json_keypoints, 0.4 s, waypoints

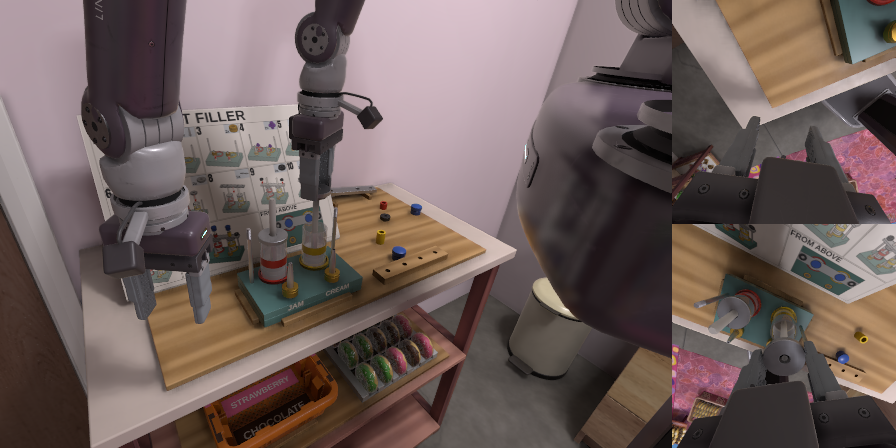R 447 -90 203, 0 0 -100, 18 -98 0, 48. L 463 191 133, 1 0 -100, -87 -50 -1, 57. Base. Camera 148 371 438, 42 -76 -49, -85 -52 7
{"right": {"points": [447.3, -89.9, 322.7, 441.5, -56.6, 202.7, 453.4, -123.5, 202.8]}, "left": {"points": [461.9, 191.0, 253.3, 429.6, 171.7, 133.1, 496.2, 210.3, 133.6]}, "base": [0.0, 0.0, 0.000]}

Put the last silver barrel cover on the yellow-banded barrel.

{"right": {"points": [446.6, -90.6, 272.7, 441.5, -60.7, 152.7, 452.2, -120.8, 152.8]}, "left": {"points": [462.4, 190.8, 253.1, 430.0, 171.6, 132.8, 496.6, 210.2, 133.3]}, "base": [-0.2, 0.1, 0.000]}
